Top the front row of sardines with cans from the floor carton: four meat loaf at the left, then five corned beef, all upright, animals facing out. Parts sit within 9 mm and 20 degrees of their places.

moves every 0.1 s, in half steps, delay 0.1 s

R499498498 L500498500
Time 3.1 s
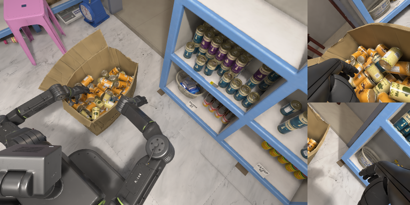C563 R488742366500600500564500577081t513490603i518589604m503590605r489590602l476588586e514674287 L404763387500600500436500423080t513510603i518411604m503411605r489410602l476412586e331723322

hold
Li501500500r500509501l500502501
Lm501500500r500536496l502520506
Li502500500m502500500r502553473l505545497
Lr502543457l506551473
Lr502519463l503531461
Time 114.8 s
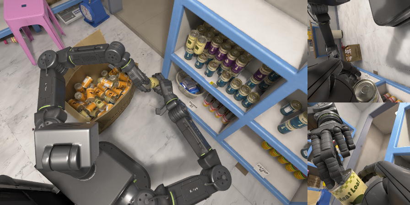C563 R511688372449557565503426568047t512510604i520570605m506570605r491536547l482535542e568695265 L496682368561572534467484593065t513499605i520422605m506422605r491466555l483467550e393669376

R564470547504538543500 L438574533483446504500
R575468550505544549500 L443594541483440504500
R583470551506548553500 L441606545482436502500
R591472553506554558500e416590551 L434616549481430503500
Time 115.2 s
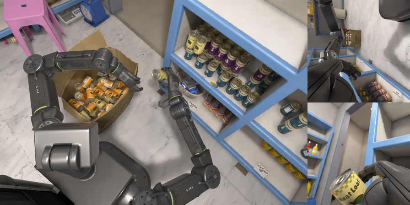C563 R522682381452544576535430562047t512510604i520570605m506570605r491536547l482535542e560710270 L485695374546576545439491579066t513500604i520421605m506422605r491466555l483467550e379673371

R598476553506556561500 L426624552481426503500
R603480550505558563500t505535490 L419632555479422504500
R605486545505560563500e417536567 L411638554479420504500
R600494538505558563500e443508560 L404644554478418502500
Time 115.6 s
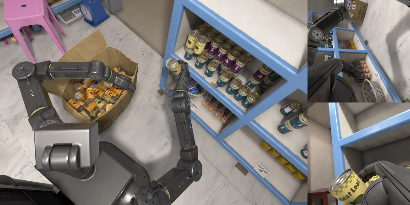C563 R539678390465527590574449544047t513510604i520570605m506569605r491536547l482535542e546720280 L472717383524583550411498546066t513500604i520421605m506422605r491466555l483467550e367678364

R593496533504556559500e470482553 L399646553479416504500
R584496527505552556500e484468546 L395646551479416504500
R576498522505548552500e494460542 L394644546479416504500
R567500516506544546500e500456538 L397640543481420503500
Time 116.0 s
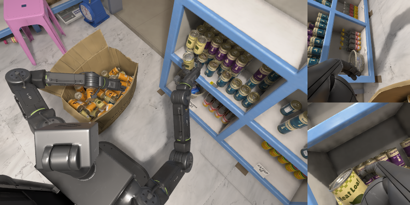C563 R555677397487517598596478516047t513510604i520570605m506569605r491536547l482535542e542716288 L454742392499590544400499499066t513500604i520421605m506422605r491466555l483467550e361681359

R558502513504538540500e504454533 L401634538481424503500
R538500507503528527500e504466521 L405626533483428504500
L409618528483432504500
R506498498 L414610522486438504500
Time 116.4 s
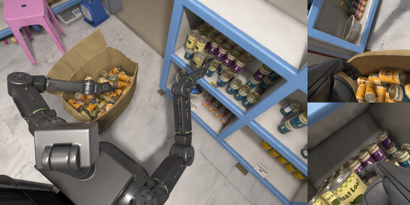C563 R565678399504514599600499496047t513510604i520570605m506569605r491536547l482535542e543711292 L437765398481594528410495456066t513500604i520421605m506422605r491466555l483467550e362686358

R502496499 L422606519486442504500
L433624514488450503500e533548514
L447636510489460502500e545560519
L467606504494476502500
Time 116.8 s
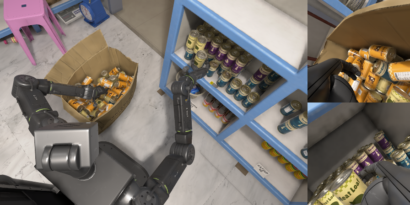C563 R565678399505514599600500495047t513510604i520570605m506569605r491536547l482535542e543710292 L423785401473596512429489430066t513500604i520421605m506422605r491466555l483467550e366693360

L485558503498488501500
hold
hold
hold
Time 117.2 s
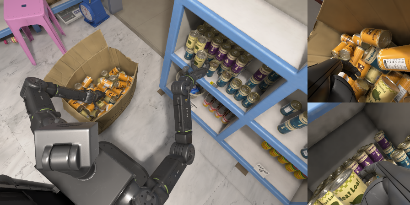C563 R565678399505514599600500495047t513510604i520570605m506569605r491536547l482535542e543710292 L420796401472596508435487425066t513500604i520421605m506422605r491466555l483467550e369697361

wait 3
R502498496 L502496499
hold
Rt503535490
L500498500
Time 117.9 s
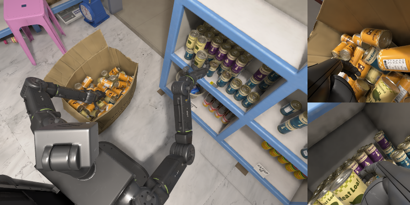C563 R565678399505514599600500495047t513510604i520570605m506569605r491536547l482535542e543710292 L421796401472596508435487425066t513500604i520421605m506422605r491466555l483467550e369697361

hold
hold
R517500520 L502528503497494499500
R536504541 L504558507497490499500
R554508565499500498500 L504582507494486499500
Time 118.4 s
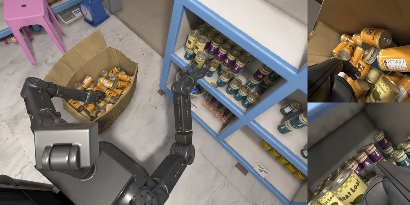C563 R567678401505514599600500494047t513510604i520570605m506569605r491536547l482535542e543709294 L421798402472596507436487424066t513500604i520421605m506422605r491466555l483467550e371700361

R560510575 L500586504497488499500
R561512577497500499500 L497574499497492499500
R554516570 L494560499t500497500i500503500m500503500
R536516548e475426542 L493546497t500495500i500505500m500505500
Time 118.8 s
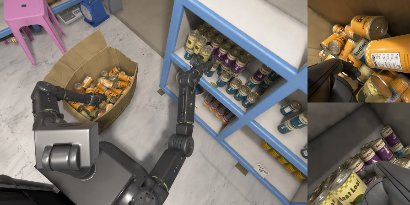C563 R577681414505515599600499495047t513510604i520570605m506569605r491536547l482535542e538697303 L421812402472596503441485421066t513500604i520421605m506422605r491466555l483467550e378709361

R519512526e485450524 L493538497t500495500i500505500
R508506509 L496524498t500495500i500505500m500505500
Rt502527494i499486498m499487497 Lt500495500i500505500m500505500
Rt500509500i499495500m500495500 Lt500495500i500505500m500505500
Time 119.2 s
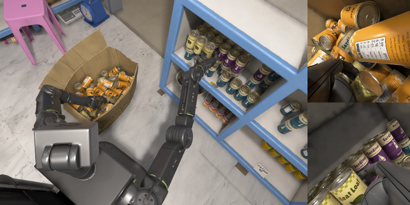C563 R580683419505515599600499495047t513510604i520570605m506569605r491536547l482535542e537691306 L420819402472596502441485421053t513494604i520428605m506428605r491466555l483467550e380712360

Rt500499500i500501500m500501500 Lt500501500i500505500m500502500
Rt500499500i500502500 Lt500493500i500503500m500503499
Rt500499500i500502500m500502500 Lt501479497i499509499m499510498r500500498l500500498
Rt500499500i500502500m500502500 Lt502466493i499515498m499515496
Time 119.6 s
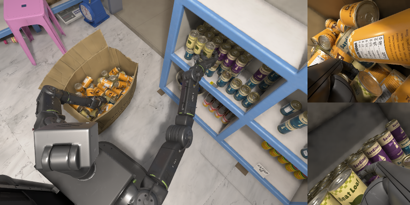C563 R580683419505515599600499495052t513507604i520571605m506571605r491536547l482535542e536690306 L420819402472596503441485421050t513493605i520430605m506430605r491466555l483467550e380712360

Rt500495499i500505500m500505500r500499501l500500501 Lt503465491i499517498m499517496r500500498
Rt500493500i500507500m500507500r500498503 Lt503464490i499519497m500519495r500500498l501500498
Rt500495500i500504500m500504500r500499505l500499503 Lr500500498
Rt500499500i499500500m499500500l501498505 Lr500500498l501500498
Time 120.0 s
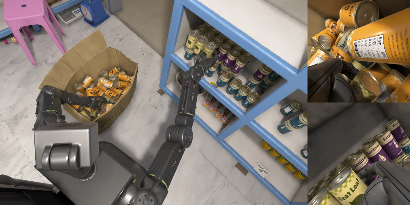C563 R580683419505515599600499495063t513501604i520577605m506577605r491534549l481535543e536690306 L420819402472596503441485421047t513490605i520431605m505430605r492466552l483467547e380712360

Ri500498500r500500502 Lr500500498l500500498
Rr500501503l500500503e506492501
R501496497t500501500l500500501 Lr500500498l500500498
Rr500500502l500500501
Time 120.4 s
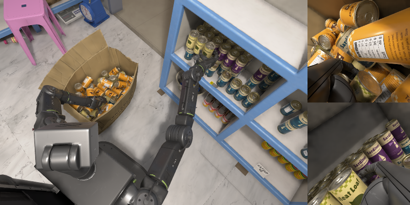C563 R580683419505515599600499495062t513502604i520576605m505576605r491535553l482533548e537690306 L420819402472596503441485421047t513490605i520431605m506430605r492466550l482467545e380712360

hold
Rr500500501l501500501 Lr500499499l500499499
R501496494r500500501 L502496499
R501496483 L510484501
R497494466r500499501 L519468504
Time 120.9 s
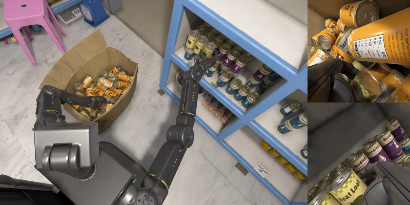C563 R581683419505515599600499495061t513502604i520576605m505576605r491535555l482533550e538690305 L420819402472596503441485421047t513490605i520431605m506430605r492465548l482466543e380712360

R483494444 L529450508r500499499l500499500
R466492424t500498500i500502500m500502500e548570438 L531430511
R441488405499492498500t500495500i500506500m500506500e555574419 L524388508
R422484389496480498500e561568406 L515348505
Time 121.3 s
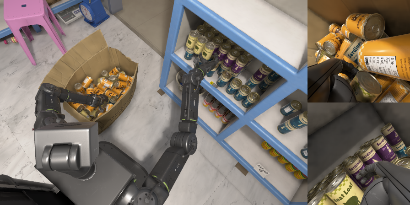C563 R577682409506516599600499494063t513501604i520577605m505577605r491534556l482533550e546701295 L424810403472596503441485421047t513490605i521431605m506430605r492465547l482466543e377706362

R423472376491460497500e576544389 L504334500
R435464368485444495500e592510372 L496340498500500500500
R457456366480428494500 L492346495
R473452370478422495500 L489340498
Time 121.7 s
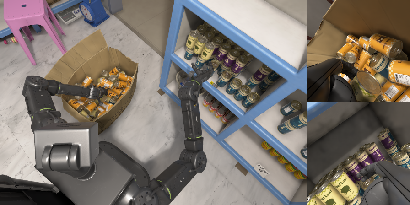C563 R565677389485521597599498516072t513497604i520582605m505582605r491534556l482533550e560705275 L425784404472596503441486420047t513490605i521431605m506430605r492465547l482465543e366690361

R486452378478424495500 L489332498
R492456391482434495500 L488330496
R495468422489454498500 L490336495
R499480458 L490344495
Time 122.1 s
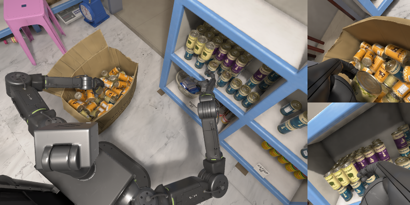C563 R561671369449533580584499554072t513497604i520582605m505582605r491534556l482533550e571695256 L423756403472596503441486420047t513490605i521431605m506430605r492465547l482465543e357679355

L491360497
R501496497500496500500 L492378498
R501498497 L494418499
L496456498
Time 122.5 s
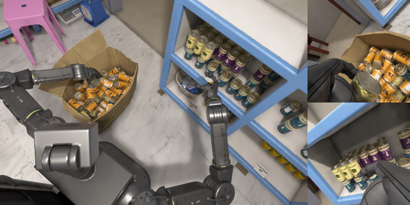C563 R561669366444534575580500560072t513497604i520582605m505582605r491534556l482533550e572694254 L422733403472596503441486421047t513490605i521431605m506430605r492465547l482465543e353674350

hold
L500494500
hold
hold
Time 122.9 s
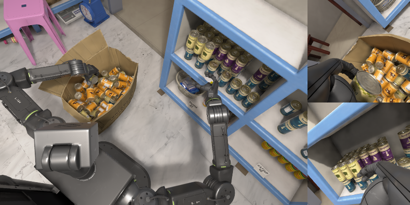C563 R561669366444534575580500560072t513497604i520582605m505582605r491534556l482533550e572694254 L422730403472596503441485421047t513490605i521431605m506430605r492465547l482465543e353674350

R491508508496502500500 L534496502514512503500
R481518519489504502500 L570494505528524506500
R473528529485504503500 L602492508540536510500
R469532534481504503500 L619490507547542510500
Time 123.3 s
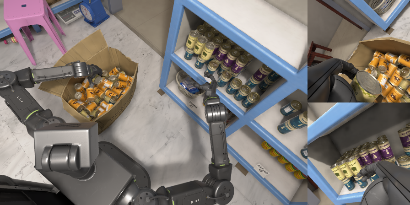C563 R558672369444537574581504559072t513497604i520582605m505582605r491534556l482533550e571694257 L431730404470594517433492426047t513490605i521431605m506430605r492465547l482465543e357677355

R468536535481506503500 L634488505553548511500e575532566
R463538538478506502500 L649486502555552512500e588538567
R461540539476506503500 L663480498561556513500e605538568
R459542543476508503500 L675478492564560514500
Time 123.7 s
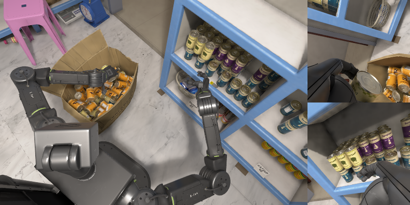C563 R553679375446545571582512555072t513497604i520582605m505582605r491534556l482533550e569694266 L455727406474581553415506448047t513490605i521431605m506430605r492465547l482465543e371683366

R456544542474508505500 L683478485565562513500
R456544542476508503500 L684476479565562513500
R457542540476506503500e475488557 L680478473564560514500e624534534
R459540536476506503500e475486554 L674480467561558513500e620524525
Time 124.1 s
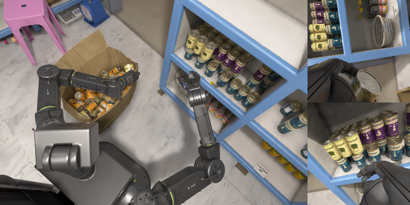C563 R545687382447554566584522549072t513497604i520582605m505582605r491534556l482533550e564693276 L486723405493553584402511485047t513490605i521431605m506430605r492465547l482465543e392690374

R461536532478506502500e478478547 L662482463558554513500e615518516
R465532530481506503500e482470542 L649484462553550511500e602516508
R467530526482506502500e483464537 L634486461550546511500e595512503
R472524523483506504500e486464533 L619488464544542510500e583506499
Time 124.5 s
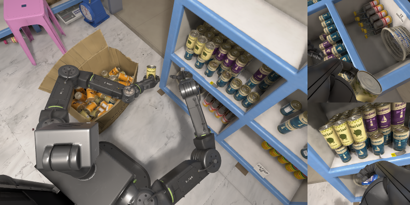C563 R539694388448561560585530543072t513497604i520582605m505582605r491534556l482533550e561689283 L513719399517525595401504516047t513490605i521431605m506430605r492465547l482465543e411693376

R481516515e489474524 L581492474530530507500
R490506506
L511498495
hold
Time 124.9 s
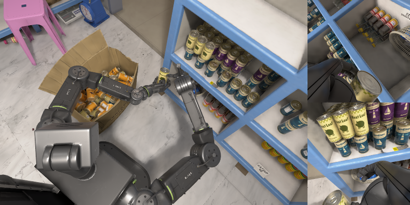C563 R537696390449563558586533540072t513497604i520582605m505582605r491534556l482533550e560685286 L524718396529513595404498529047t513490605i521431605m506430605r492465547l482465543e418693376

hold
hold
R481518515501500497500
R463536528500500496500
R452550540501500494500
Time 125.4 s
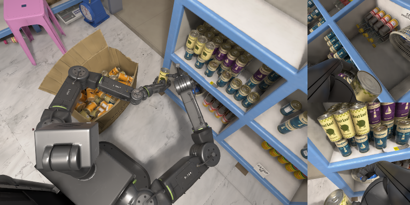C563 R534699392449564558586532540072t513497604i520582605m505582605r491534556l482533550e558686288 L524718396529513595404498529047t513490605i521431605m506430605r492465547l482465543e418693376

R453550542t500504500i500497500m500497500
R460544538501502497500t500506500i500495500m500495500
R468536532t500506500i500495500
R480524520t500506500i500495500m500495500
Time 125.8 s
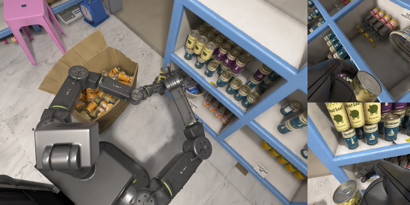C563 R527707399451565558587530540062t513503604i520577605m505578605r491534556l482533550e552690294 L524718396529513595404498529047t513490605i521431605m506430605r492465547l482465543e418693376

Rt500506500i500495500m500495500
R497502502t500506500i500495500m500495500
Rt500505500i500495500m500495500
Rt500505500i500495500m500495500
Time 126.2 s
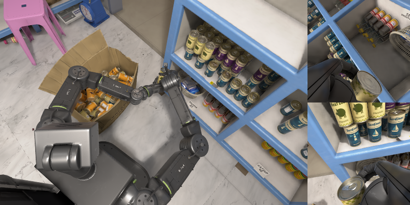C563 R526708400451565559587530539051t513508604i520572605m505572605r491534556l482533550e551690295 L524718396529513595404498529047t513490605i521431605m506430605r492465547l482465543e418693376

Rt500499500i499500500m500495500
Rt500508500i499497500m500497499
Rt501522497i499490499m500492498r500500498l500500499
Rt503534492i499484498m500486496l500500498
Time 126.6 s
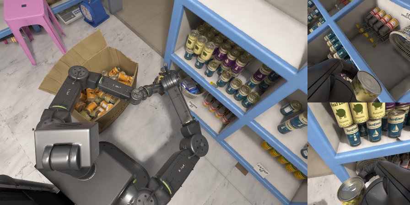C563 R526708400451565559587530539048t512510604i520570605m505570605r491534555l482533549e551690295 L524718396529513595404498529047t513490605i521431605m506430605r492465547l482465543e418693376

Rt503535490i499483497m500484496r500500497 Lt502473494i498515498m499514498
Rt503536490i499481497m500482496l501500498 Lt500491499i499505499m500505499
Rt503535490r500500498l501500498 Lt500501500i500499500m500499500
Rr500500498 Lt500501500i500499500
Rr500500498l500500498 Lt500501500i500498500m500498500
Lt500501500i500498500m500498500
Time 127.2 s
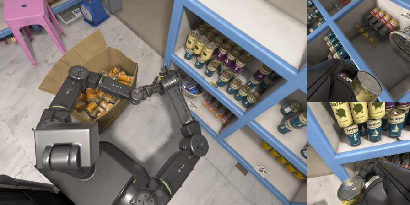C563 R526708400451565559587530539047t513510605i520570605m505570605r492533551l483533546e551690295 L524718396529513595404498529052t514493605i520429605m506429605r492465547l482465543e418693376

Rr500500498l500500498 Lt500505500i500495500m500495500r500500501l500500501
Lt500510499i500490500m500490500r500501504l500501503
Lt499508500i500493500m499492500r500501503
Rr500501498l500501499 Lt499504500i500498500m499497500r500501505l501502503
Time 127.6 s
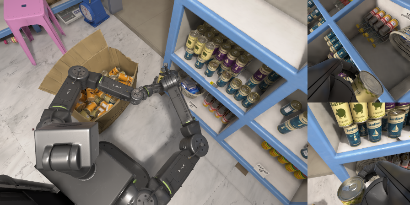C563 R526708400451565559587530539047t512511605i520570605m505570605r492533549l482533544e551690295 L524718396529513595404498529066t513500604i521421605m506421606r492465550l482466545e418693376

Ll501502503
Lt500499500r500500504
Lm500501500r500500502
Ll500499501
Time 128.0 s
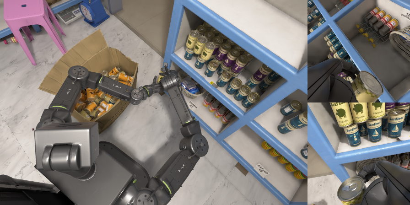C563 R526708400451565559587530539047t512511605i520570605m505570605r492534548l482534543e551690295 L524718396529513595404498529069t512502604i520421605m505420605r492466554l482468549e418693376

hold
L501498497
L498498489t500499500i499500500l500500501
Rt505535489r500501499l500501499 L484494453t500494501i499503501m500502500
R503494498 L465492416496498500500t500499500i500501500m500501500
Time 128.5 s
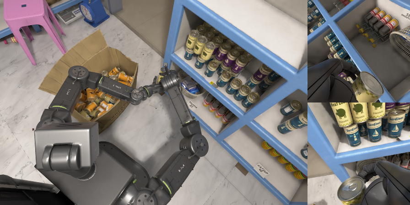C563 R526708400451565559587530539047t512511604i520570605m505570605r492534547l482535543e551690295 L523718394529513595404498529066t513500605i520421606m505421605r492466555l482468550e418693376

R527478494507508496500 L425500398482496502500e460506500
R557456489513518491500 L390516409467494504500e428502499
R586434485520528487500e532478472 L366534450454492506500e390494495
R604418481525534484500e534474468 L360548493446490508500e365484487
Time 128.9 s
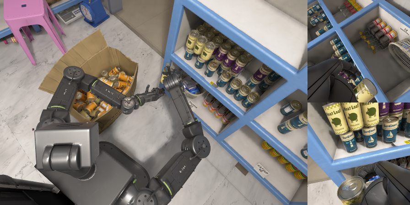C563 R534703399459563566591524534047t513511604i520570605m505570605r492535547l482535542e554689293 L507721379526528592404501527066t512500604i520422605m505421605r492466555l482468550e407694376

R618406477529540482500e535470466 L352556521439488508500e346468475
R629400472530542481500e532476468 L341562530433486510500
R627398468531542482500e531474466 L330564528428484510500
R622402464530540483500e524474475 L326562526427484511500
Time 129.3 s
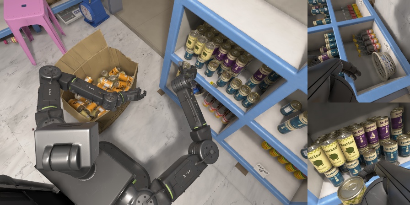C563 R556686396482553583598510515047t513511604i520570605m505570605r492535547l482535542e560684287 L481732383518561577402504520066t512500604i520422605m505421605r492466555l482468550e380687370

R609410466527536483500e522474474 L329556522427486511500
R592422469524532485500 L338556518430486509500
R561448477515522490500 L352580514435486506500
L369614510441486504500
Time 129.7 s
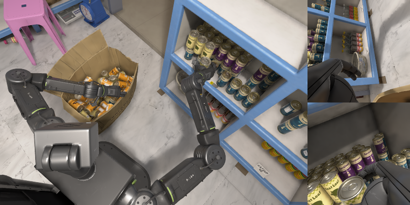C563 R573673391503542591600501497047t513511604i520570605m505570605r492535547l482535542e563680283 L453744385508587548401504511066t512500604i520422605m505421605r492466555l482468550e359679356

L394652509453490504500
L421674506466492505500
L451672505481494503500
L475650502
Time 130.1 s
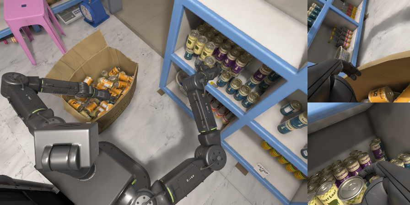C563 R574672391505541591600500495047t513511604i520570605m505570605r492535547l482535542e563680283 L438772386504596526400503505066t512500604i520422605m505421605r492466555l482468550e360683357

L490598499
L498548497
L499512498501500502500
hold
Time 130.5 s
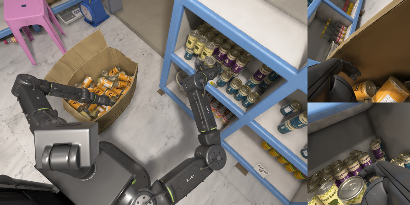C563 R574672391505541591600500495047t513511604i520570605m505570605r492535547l482535542e563680283 L437785386504597525400503504066t512500604i520422605m505421605r492466555l482468550e364689359

hold
L502498499
hold
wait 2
R519500519 L502528499
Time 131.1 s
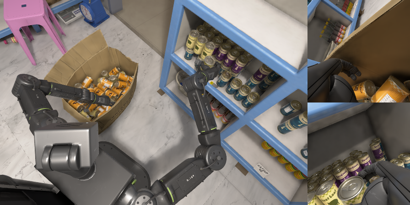C563 R574672391505541591600500495047t513511604i520570605m505570605r492535547l482535542e563680283 L437785386504597525400503504066t512500604i520422605m505421605r492466555l482468550e364689359

R539504539499500498500 L502558499
R558510560497500499500 L502584499
R563512569496500500500 L501590502501500502500
R563514569 L499580503
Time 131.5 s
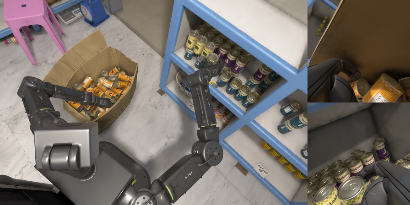C563 R582674400504543590600500495047t513511604i520570605m505570605r492535547l482535542e558678289 L438797386504597525400503504066t512500604i520422605m505421605r492466555l482468550e369697360

R556514561497502499500 L500564504t500497500i500503500m500503500
R540514543 L500548504t500495500i500505500m500505500
R521510525 L500538504t500495500i500505500
R508506509 L499524503t500495500i500505500m500505500
